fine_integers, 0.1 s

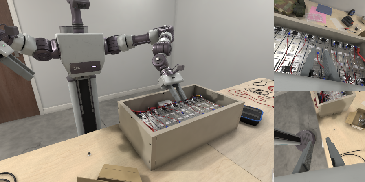R 470 -245 300, 0 59 -81, 100 0 0, 40. L 659 291 152, 78 -4 -62, -4 -100 0, 24. Camera 1075 -174 443, -81 46 -38, 49 87 -1
47011,-24476,30046,-18600,-18578,-6067,4009,65907,29117,15173,28086,-623,13603,2421

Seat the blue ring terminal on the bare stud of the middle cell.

46940,-24556,30075,-18595,-18577,-6076,4009,66331,29095,13332,28054,-628,13630,2421
